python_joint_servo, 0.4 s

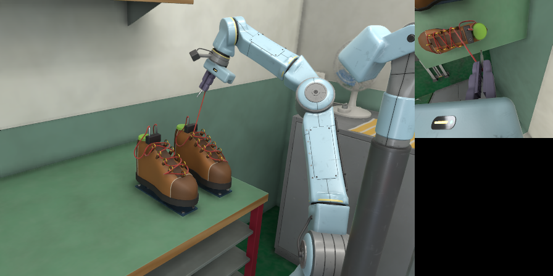R joints -129 -37 -99 54 -64 110 63, 596 -96 316, 34 25 -90, 94 1 35, 5. Torso joints 340. Base. Camera -193 708 563, 64 -68 -36, -71 -70 5
arm.servo_j([-2.247, -0.638, -1.724, 0.948, -1.123, 1.923, 1.106])
arm.gripper.move(0.005)
torso.move(0.340)
base.move(0.000, 0.000, 0.000)

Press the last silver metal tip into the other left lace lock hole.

arm.servo_j([-2.572, -0.565, -2.085, 0.590, -1.512, 2.224, 0.788])
arm.gripper.move(0.000)
